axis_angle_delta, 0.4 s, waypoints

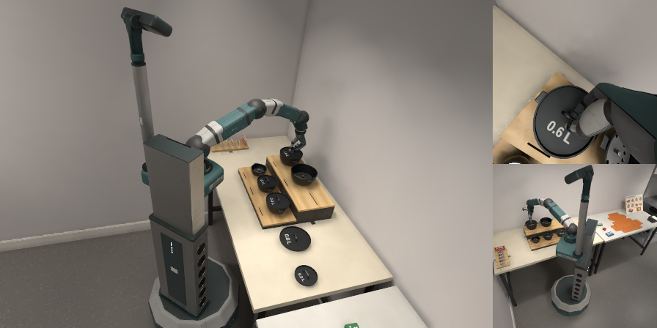R 659 -244 188, -34 43 -84, 57 -62 -54, 0, tips 16 38 124, 16 57 125, 6 45 63. Base. Camera -859 -730 1151, 73 38 -57, 50 -86 7

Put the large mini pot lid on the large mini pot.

position: -1.5 -1.8 4.2; rotation: -0.06 -0.08 1.00 0.2; gripper: 0.9; thumb: 0.0 -0.7 0.0; index: 0.0 0.6 0.0; middle: 0.0 -0.1 0.6
base: 0.0 0.0 0.0
